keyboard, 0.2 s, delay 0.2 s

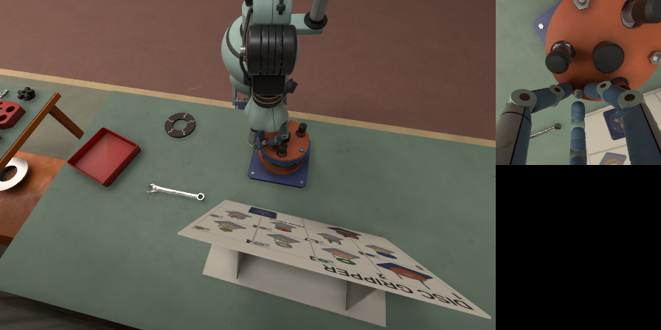R 32 490 336, 0 100 0, 33 0 -94, 18, tips 0 -17 146, 14 9 146, -15 8 146. Base. Camera 614, -2 88 48, 100 2 0

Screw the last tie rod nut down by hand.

> d1 q22
